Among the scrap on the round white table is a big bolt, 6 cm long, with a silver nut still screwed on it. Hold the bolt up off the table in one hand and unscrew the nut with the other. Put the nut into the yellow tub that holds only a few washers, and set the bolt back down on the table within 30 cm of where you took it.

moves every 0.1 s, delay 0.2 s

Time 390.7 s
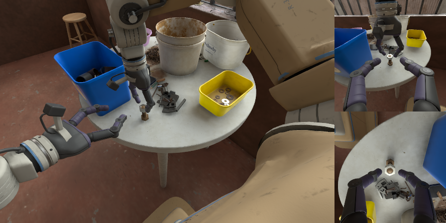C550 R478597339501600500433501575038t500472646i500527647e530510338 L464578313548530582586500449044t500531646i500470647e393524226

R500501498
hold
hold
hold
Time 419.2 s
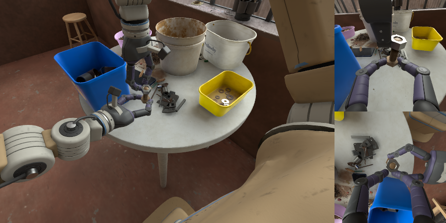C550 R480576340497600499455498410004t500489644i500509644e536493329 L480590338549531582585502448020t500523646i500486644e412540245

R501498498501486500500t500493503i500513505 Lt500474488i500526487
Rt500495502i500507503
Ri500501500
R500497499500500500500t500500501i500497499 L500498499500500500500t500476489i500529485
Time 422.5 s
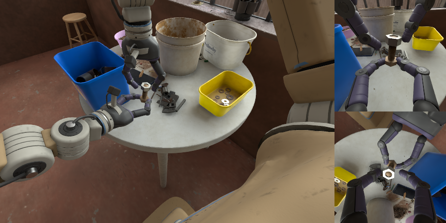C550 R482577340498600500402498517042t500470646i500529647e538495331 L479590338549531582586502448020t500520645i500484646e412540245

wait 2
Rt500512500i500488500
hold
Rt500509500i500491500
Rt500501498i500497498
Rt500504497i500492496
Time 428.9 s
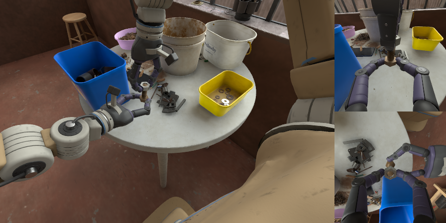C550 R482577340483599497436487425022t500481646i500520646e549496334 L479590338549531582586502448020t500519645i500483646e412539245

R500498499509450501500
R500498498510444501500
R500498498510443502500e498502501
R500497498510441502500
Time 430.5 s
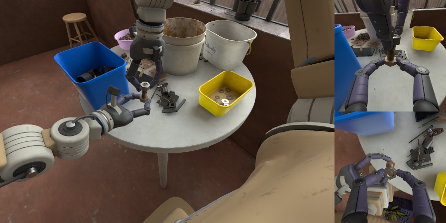C550 R482577340483598496574515565022t500481646i500520647e549496334 L479590338549531582586502448020t500519645i500483646e412540245

R500497498507456501500
R500498498504478501500
hold
hold
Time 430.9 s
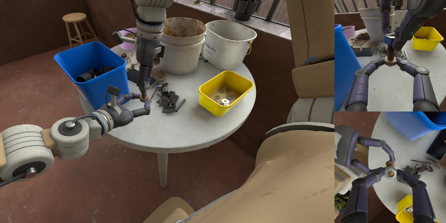C550 R482576340483599497509505599022t500481646i500520647e549495333 L479590338549531582586501448020t500519645i500483646e411539245

R500498499
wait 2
R500498499500501500500t500505499i500493498
R500498499499502500500t500501500i500499500
R500498499499508499500t500498500i500502500
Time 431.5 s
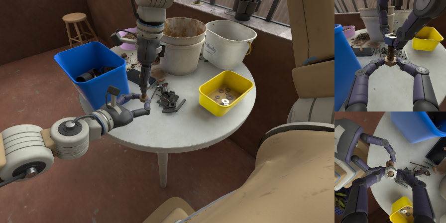C550 R482576340483598497503504600022t500481646i500520647e549495333 L479590338549531582586502448020t500519645i500483646e411539245

R500498498498515499500t500496500i500504500
R500499498496526499500t500491499i500509499
R501499498493537499500t500491499
R500499499491546499500t500495500i500505500
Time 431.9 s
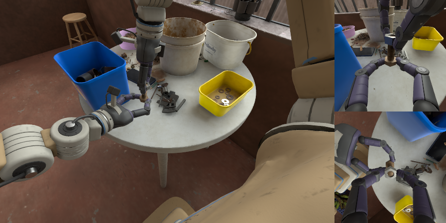C550 R482576340483599497514505599027t500478646i500522647e549495333 L479590338549531581586501448020t500519645i500483646e411539245

R500498499490553499500e499506504
R500499499490556498500
R501498498490557498500
R500498498490558498500 Lt500480492
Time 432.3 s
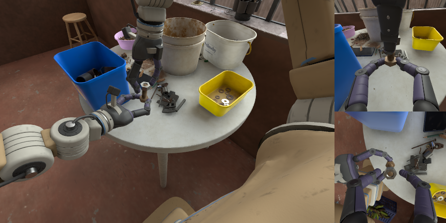C550 R482576340482598496569515570042t500471646i500529647e549498335 L479590338549531581586502448020t500519645i500483646e412539245

R500499498490558498500
R500499499490558498500
R500499499490557498500e498505503
R500498498490557498500e498500500
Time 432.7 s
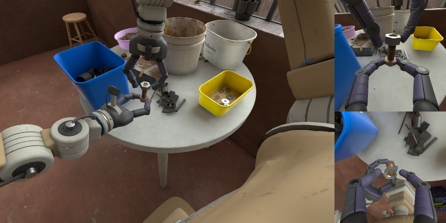C550 R482576340482598496598518495041t500471646i500529647e549501337 L479590338549531582586502448020t500519645i500483646e411539245

R500498498490557498500e498498499
R500498498490557498500
R500499499489559498500e497501500
R500499499490557498500e498499499
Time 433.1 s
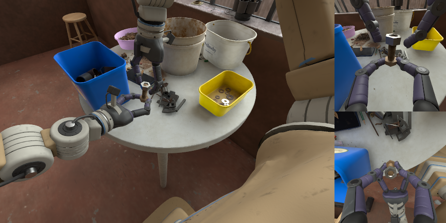C550 R482576340482598496563509423041t500471646i500529647e549501338 L479590338549531582586502448020t500520645i500483645e411539245

R500498499490558498500
R500498498490557498500e497500500
R501499499489557498500e498499499
R501499498491551498500
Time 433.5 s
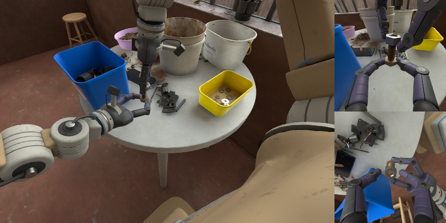C550 R482576340482598497486494401041t500471646i500529647e549502338 L479590338549531582586502448020t500520645i500483645e411539245

R500498498492543498500
R500498498494532499500e497500500
R500499499496522499500
R500499498499511500500e498496497
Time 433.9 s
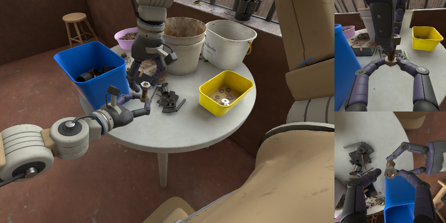C550 R483576340483598497424484437041t500471646i500529647e549502338 L479590338549531582586502448020t500520645i500483645e411539245

hold
R500498498500500500500
hold
hold
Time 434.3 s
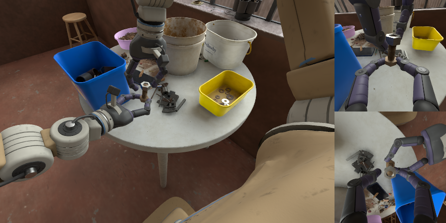C550 R483576340483598497412483455041t500471646i500529647e549500337 L479590338549531581586502448020t500520645i500483645e411539245

Rt500506500i500494500
Rt500512500i500488500
Rt500512500i500488500
Rt500503499i500495499
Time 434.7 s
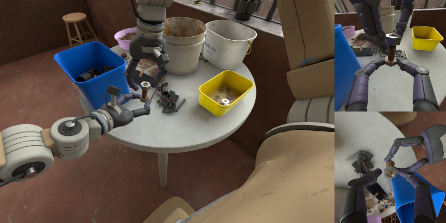C550 R483576340483598497412483455036t500474646i500526647e549500337 L479590338549531582586502448020t500520645i500483645e411539245

Rt500505497i500490496
Rt500509496i500485494
R500499499500499500500
R500498499502492500500t500510497 Lt500478491i500531483
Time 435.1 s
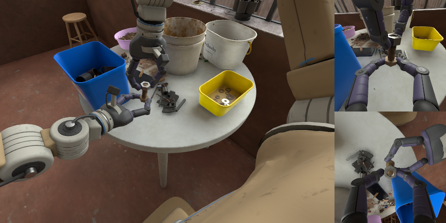C550 R483576340483598497413483455025t500479646i500520646e549500337 L479590338549531582586502448020t500520646i500483645e411539245

R500498499503483501500
R500498498505470501500t500506498i500491497
R501498498507459501500t500503499i500495499
R500498498509451502500i500494498e498493496
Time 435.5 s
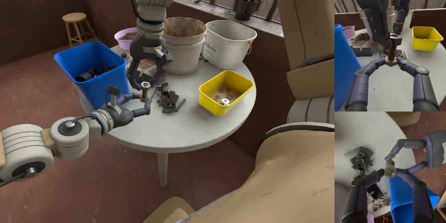C550 R482576340483598496422484440022t500481645i500520646e549500337 L479590338549531582586502448020t500520646i500484645e411539245

R500498498510446502500t500505499i500492498
R500498498510444502500t500506498i500491497
R501499498510443502500t500507498i500489497
R501498498511442502500t500508497i500488496
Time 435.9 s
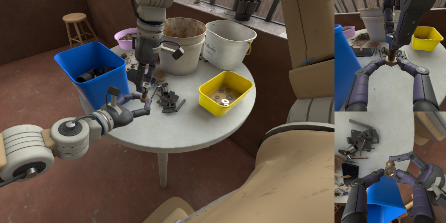C550 R482576340483598496481493402023t500480646i500520646e549498336 L479590338549531582586502448020t500520646i500484645e411540245

R501498498511442502500t500509497i500487496
R500498498511442501500
R500498499510442502500t500510497i500486496e497502501
R500498499510442502500
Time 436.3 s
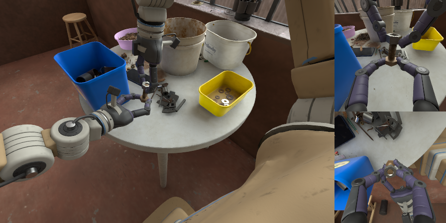C550 R483576340483598496559507419022t500480646i500519646e549496334 L479590338549531582586502448020t500520646i500484645e412540245

R501498499510442502500
R501498498511442502500e498502501
R500498498511442502500
R500498499510443502500e498503502
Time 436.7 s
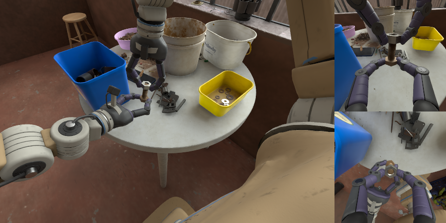C550 R483576340483598496598517490022t500482646i500520647e549495334 L479590338549531582586502448020t500520646i500484645e412539245

R500498499510443502500
R500498499510443502500t500508497i500484494
R500498499510444502500e498502501
R500498499510447502500
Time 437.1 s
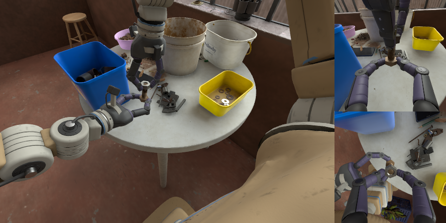C550 R483576340483598496573515567022t500482646i500520647e549496334 L479590338549531582586501448020t500520646i500484645e411539245

R500499500508454501500
R500498499505471501500
R499498499502489501500
Ri500486495
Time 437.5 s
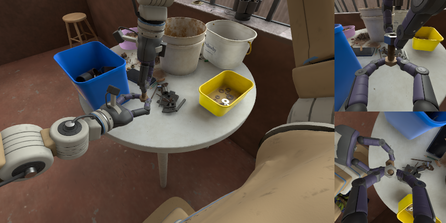C550 R483576340483599497511505599022t500481646i500519646e549495334 L479590338549531582586501448020t500520646i500484645e411539245

hold
Rt500507498i500490497
Rt500502499i500496499
R500498498500502500500t500499500i500501500
R500498498499508499500t500497500i500503500
R500498499497516499500t500496500i500505500 Lt500477490i500530485
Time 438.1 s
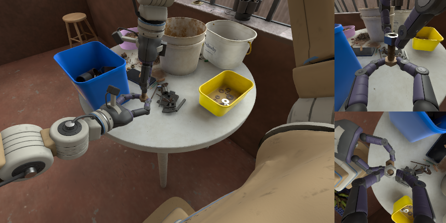C550 R483576340483598497507505600022t500480646i500519647e550495334 L479590338549531582586501448020t500520646i500484645e411539245

R499499499495529499500t500492500i500510500
R500499498493541499500t500492500
R500499498491550498500t500496500i500505500
R500498498490555498500
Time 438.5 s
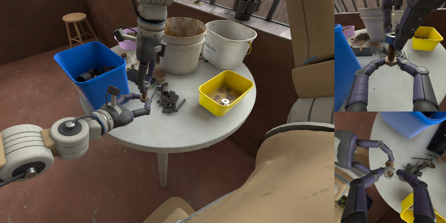C550 R483576340483598496530509595033t500475646i500524647e549496334 L479590338549531581586501448020t500520646i500484645e411539245

R500499499490558498500
R500499499490557498500
R500498498490557498500e499505504
R500498498490558498500
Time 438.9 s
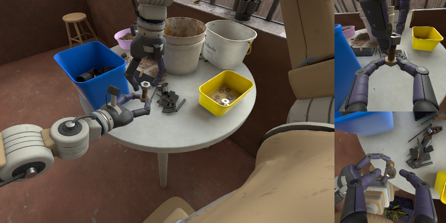C550 R483576340483598496587517547042t500470646i500529647e549499337 L479590338549531581586502448020t500520646i500483645e411539245

R500498498490557498500e499503502
R500499498490558498500e499501500
R500499498490558498500
R500498498489558499500e499504502
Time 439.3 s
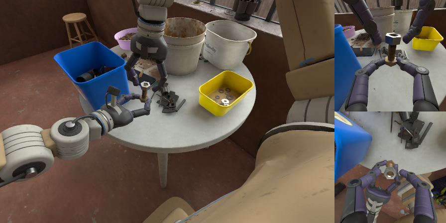C550 R483576340482598496593515467042t500471646i500529647e550501338 L479590338549531582586502448020t500520646i500483645e411539245

R500499499489558499500e500500500
R500499499489558498500
R500498498490557498500e497503502
R500498498490557498500e499499500
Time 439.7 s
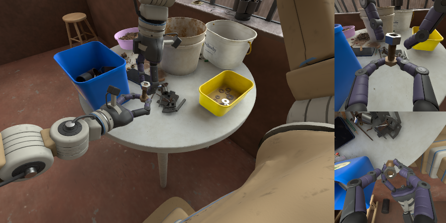C550 R483576340481598496538503408042t500471646i500529647e550501338 L479590338549531582586502448020t500520646i500483645e411539245

R500499499489557498500
R500499498489557498500e498502501
R500499499490554499500e499500500
R500498498491548499500e499497498
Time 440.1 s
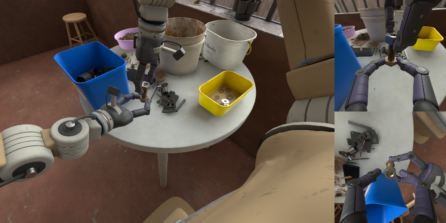C550 R483576340481598497459489409042t500471646i500529647e550502338 L479590338549531582586502448020t500520646i500483645e411540245

R501498498493537499500
R500499498496523499500
R500498499498512500500
hold
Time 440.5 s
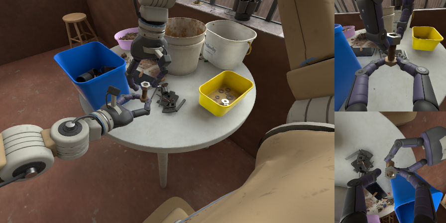C550 R483576340481598497412482457042t500471646i500529647e550501338 L479590338549531582586502448020t500520646i500483645e411539245

hold
hold
R500499498
Rt500506500i500494500
R500499498t500512500i500488500
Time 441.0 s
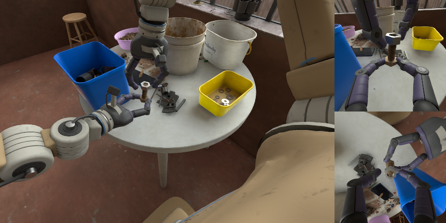C550 R483576340481598497408481467042t500471646i500529647e551502338 L479590338549531582586502448020t500520646i500483645e411539245

R500499498t500512500i500488500
Rt500503499i500495499
Rt500506497i500489496
Rt500511496i500482493
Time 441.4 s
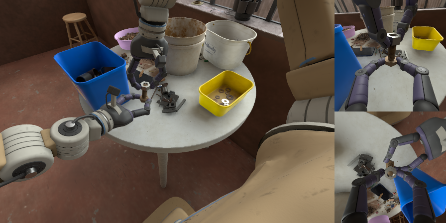C550 R483576340481598497408481467024t500480646i500521647e551502338 L479590338549531582586502448020t500520646i500483645e411539245

R500499498500499500500t500514495i500481492
R500498498502492500500i500482493
R500498499503484500500
R500498499505477501500
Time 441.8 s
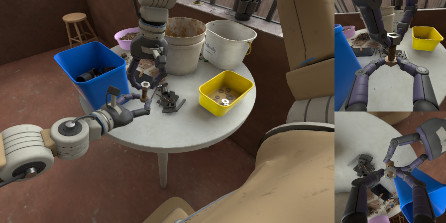C550 R483576340481598497408481465022t500481645i500519646e550502338 L479590338549531582586502448020t500520646i500483645e411539245

R500498498506470501500
R500498498508459501500e498494496
R500498499510449501500
R500498499511444502500
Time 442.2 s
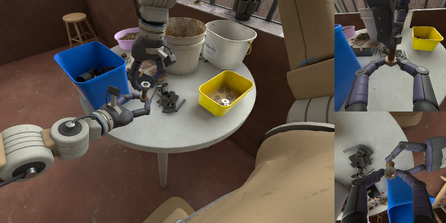C550 R483576339481598497428484433022t500481645i500519646e550501338 L479590338549531582586502448020t500520646i500483645e411539245

R500498498512443502500
R500498498512443502500e499493495
R500498498512443501500
R500498499511444501500
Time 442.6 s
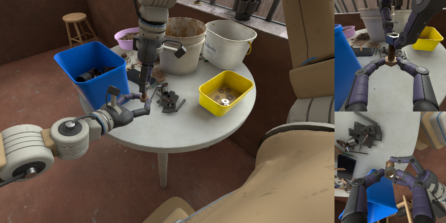C550 R483576340481598497498497400022t500481645i500519646e551499336 L479590338549531582586502448020t500520646i500483645e411539245

R500498499511443502500 Lt500477489i500529486
R500498499511442502500
R501498498511443502500e499500500
R500498498512442502500e499504503
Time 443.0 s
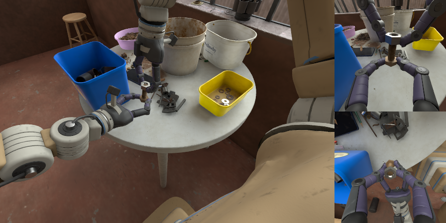C550 R483576340481598497571512431022t500481645i500519646e551496334 L479590338549531582586502448020t500520646i500483645e411539245

R500498499512443502500
R500498499512443502500
R500497498511444502500e498501501
R500498498511442501500
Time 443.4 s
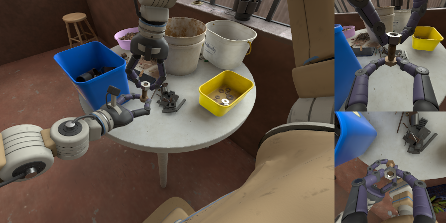C550 R483576340481598497598520507022t500481645i500519646e551496335 L479590338549531582586502448020t500519645i500483645e411539245

R500498499511442502500e497503502
R500498499512441502500
R500498498511444502500
R500497498510452501500
